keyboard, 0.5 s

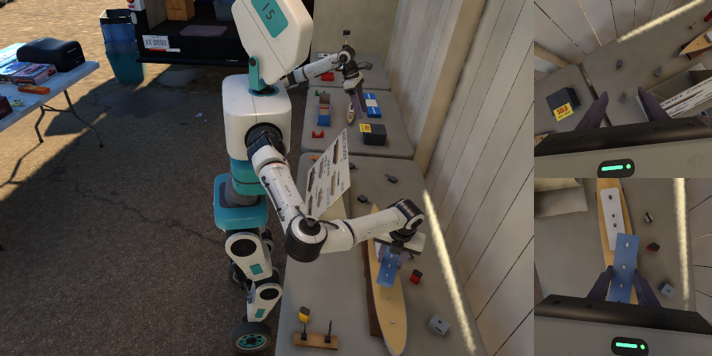R 386 863 695, 9 98 20, 90 0 -43, 47. L 423 697 1386, 36 91 -20, -47 0 -88, 70. Base. Camera 1016, 0 61 79, 100 0 0

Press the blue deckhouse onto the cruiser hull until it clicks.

R> a2 f31 s33 q16 x11
